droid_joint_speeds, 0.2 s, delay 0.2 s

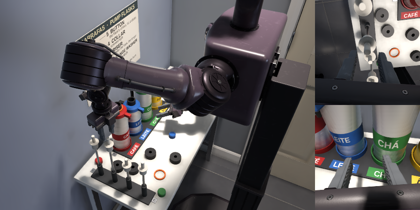R joints 47 40 -140 90 64 -33 70, 410 -169 113, 83 27 -48, 31 -95 0, 50. L joints -55 141 34 116 -51 11 146, 425 227 323, 0 0 -100, -20 -98 0, 35. Torso joints 938. Base. Camera -79 767 1111, 35 -65 -67, -88 -47 0

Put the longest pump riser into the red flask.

[-0.13, 0.08, 0.21, 0.01, -0.07, 0.10, -0.10, 0.54, -0.18, 0.06, -0.03, -0.06, 0.11, -0.16, 0.01, 0.68, -0.003, 0.000, 0.000, 0.00]
